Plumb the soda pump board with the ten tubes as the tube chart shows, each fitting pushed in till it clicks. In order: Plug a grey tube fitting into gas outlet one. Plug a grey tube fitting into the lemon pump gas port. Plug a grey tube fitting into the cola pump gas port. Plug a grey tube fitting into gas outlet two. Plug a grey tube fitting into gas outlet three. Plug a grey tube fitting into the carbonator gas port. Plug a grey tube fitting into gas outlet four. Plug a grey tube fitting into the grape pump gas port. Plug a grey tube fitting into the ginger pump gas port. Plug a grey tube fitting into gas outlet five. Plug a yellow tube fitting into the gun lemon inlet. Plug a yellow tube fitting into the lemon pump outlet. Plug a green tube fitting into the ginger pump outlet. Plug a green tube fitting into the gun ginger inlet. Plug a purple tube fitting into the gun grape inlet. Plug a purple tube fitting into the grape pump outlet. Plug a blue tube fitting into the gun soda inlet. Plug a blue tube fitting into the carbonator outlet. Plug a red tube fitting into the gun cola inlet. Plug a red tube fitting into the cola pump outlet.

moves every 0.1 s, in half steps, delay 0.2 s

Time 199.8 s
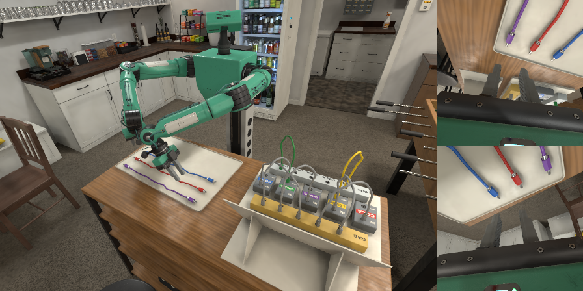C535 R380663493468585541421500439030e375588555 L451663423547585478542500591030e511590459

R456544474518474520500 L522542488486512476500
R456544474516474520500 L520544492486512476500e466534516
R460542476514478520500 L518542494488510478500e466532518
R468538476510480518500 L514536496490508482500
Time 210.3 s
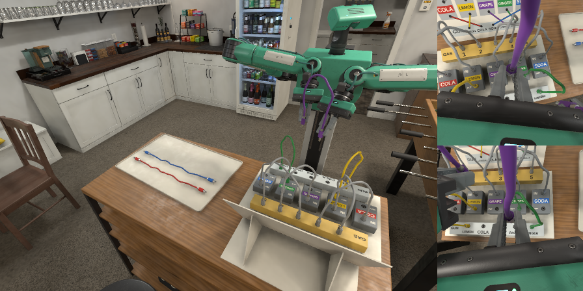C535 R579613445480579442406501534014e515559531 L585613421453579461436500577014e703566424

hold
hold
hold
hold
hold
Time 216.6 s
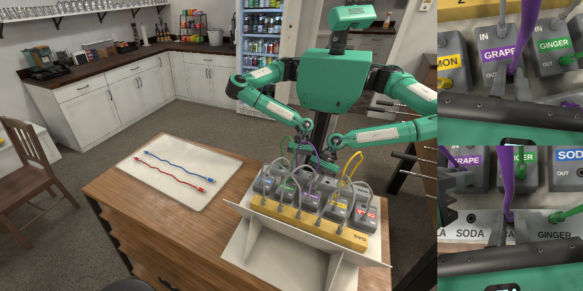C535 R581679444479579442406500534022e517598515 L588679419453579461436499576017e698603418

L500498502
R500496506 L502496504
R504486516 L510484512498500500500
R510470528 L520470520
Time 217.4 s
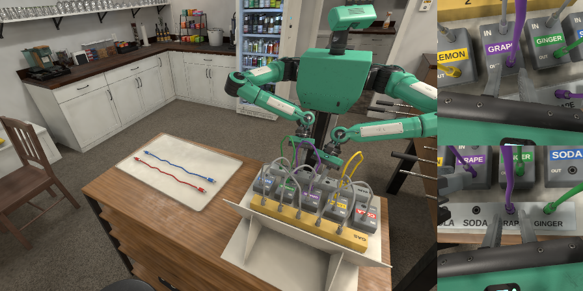C535 R584669451479579442406500534027e515592517 L593669424453579460436500576027e704597418

R502406508e494442520 L506406508e514446506
R502404506e496440522 L502404508e510446506
R502404506e498442522 L502404506e510448508
R502404504e498444524 L502404504e510450510
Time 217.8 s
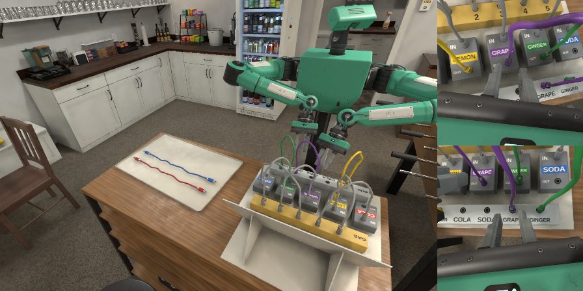C535 R584650453479579442406500534027e514580520 L595650425453579460436500577027e707586420

R502406504e500448524 L502404504e510452510
R502406504e500450524 L502404504e510452512
R502410504500500500500e502454524 L502408504500498502500e508456512
R502416504e502460522 L502416504e506462512
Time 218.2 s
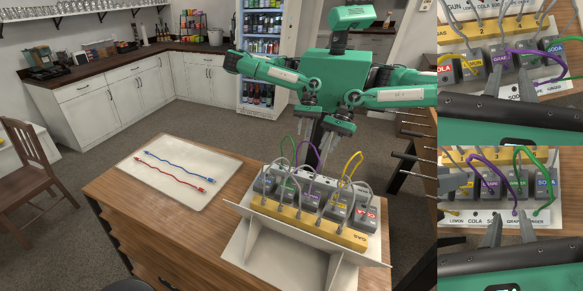C535 R585630454479579442406500534027e515568526 L595630426453579460436500577027e710575422

R502430502e502470518 L500430504500500500500
R500450502e502480512 L500448504
R500476502e500490506 L500474502
R500490502
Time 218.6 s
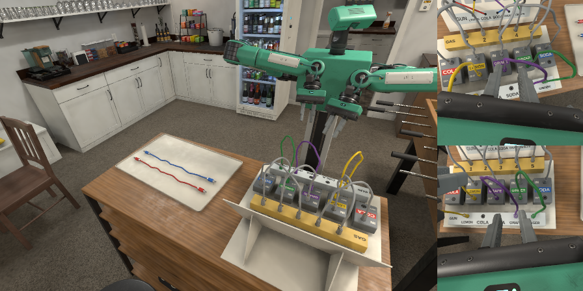C535 R585615454479579442406500534027e515560530 L596616426453579460435500576027e711568424

hold
L500498502
hold
B501496500
B503489499
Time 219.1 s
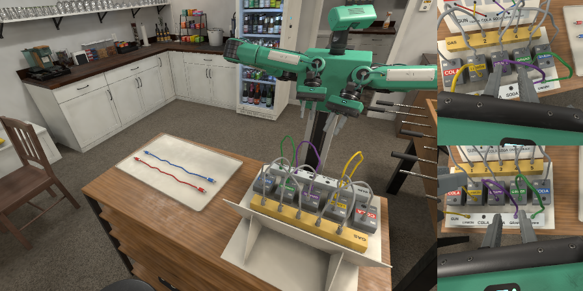C535 R585614454479579442406500534027e515560530 L596615426453579460435500576027e711567424

B505481499
B507474499
B509467499
B511461499
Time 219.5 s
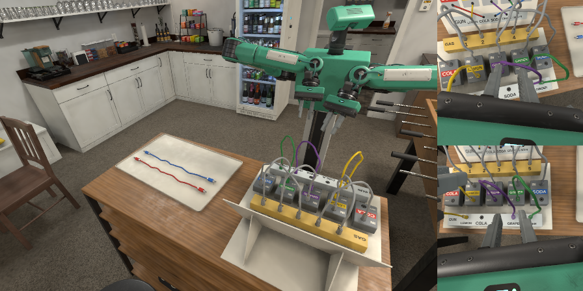C535 R580614455479579442406499534027e508560533 L590615428453579460435500576027e703567426

B512455498
B513449498
B515444498
B516439498
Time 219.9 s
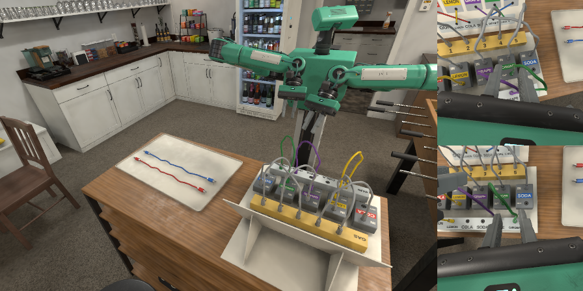C535 R561614460478579442406499535027e489560538 L572615433453579461436500577027e684567431

B517436497
B518433497
B519431497
B519429498
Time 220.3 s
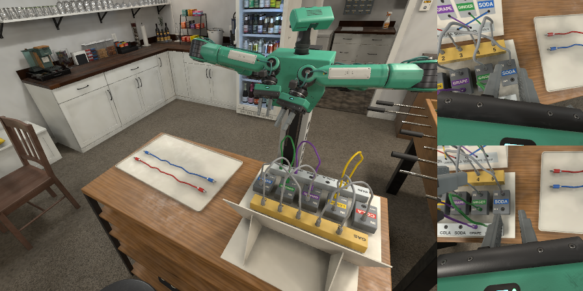C535 R534614468478579442406500535027e462560547 L545615441453579461436500577027e657567438

B519429498
B519429497
B519430497
B518431497
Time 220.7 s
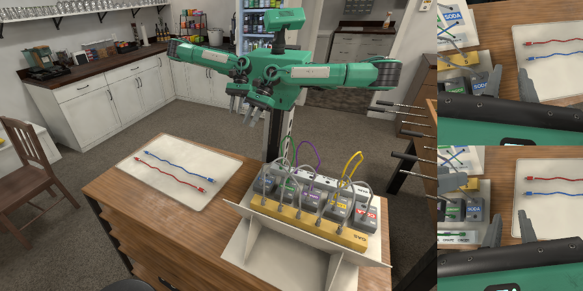C535 R504614477478579443407500536027e432560556 L514615449452579461437500578027e626567446

B517434497
B516438497
R504498502 B516442498
B515447498
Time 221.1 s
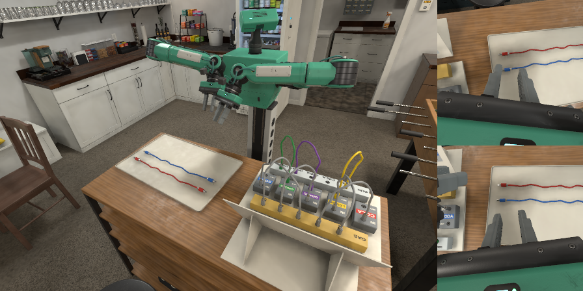C535 R474614486477579443407500537027e404560566 L484615458452579462438500578027e596567454

B513452498
B511457498
B509464499
B508471499
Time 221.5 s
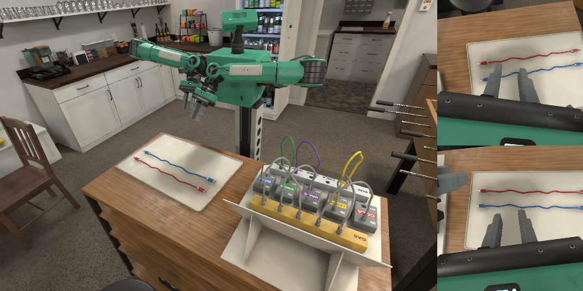C535 R451615493477579443407500537027e383560572 L461615465452579462438500578027e575567460

R506498500500500500500 B506478499
B504485500
B502493500
hold
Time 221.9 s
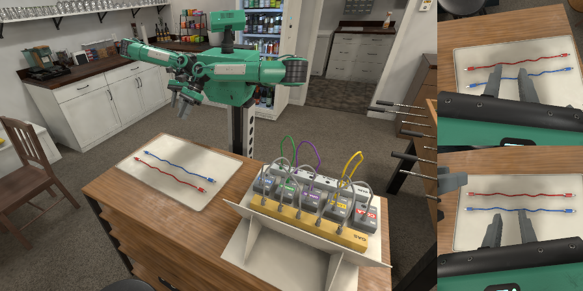C535 R439615497477579443407500537027e373560576 L449615469452579462438500579027e565567463

hold
hold
hold
hold
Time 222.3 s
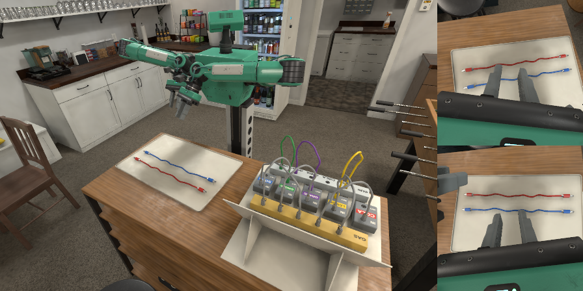C535 R439614497477579443407500537027e372560576 L449614469452579462438500579027e564567463

R494508508506494498500 L502508496504506494500
R488518516514486494500 L506518488508512488500
R480528520522480492500 L508528480514516482500
R474534524526478492500 L510532480516520478500
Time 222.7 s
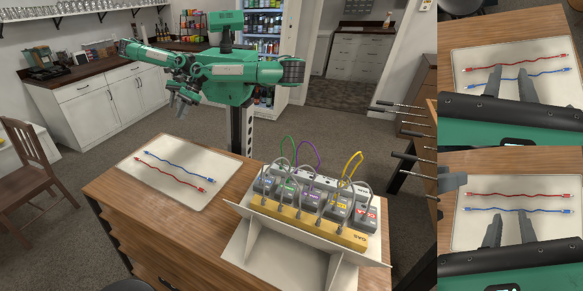C535 R438616498479581445406500535027e370562578 L449616468453581465441500580027e565569463

R472536524528476494500 L512534478516522476500
R472536524528476494500 L514536478514522476500
R472538524528474496500 L514536478512522474500
R470538524530474496500 L516536480512522474500
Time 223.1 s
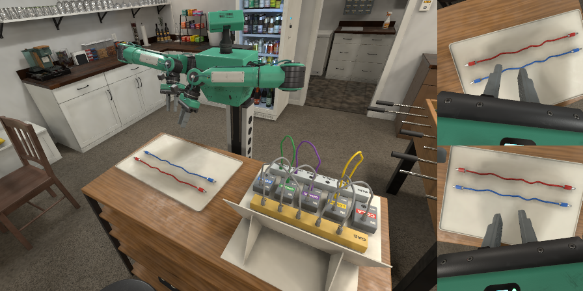C535 R433623502492591459402500518027e364569584 L451623463463591481453500588027e564573461

R468538522530476498500 L516536482510522474500e470510496
R468538520528476500503 L518538482510522474500
R468536520528476502500e498516494 L520536482508522472500
R468536518530476504500 L522536482508520472500
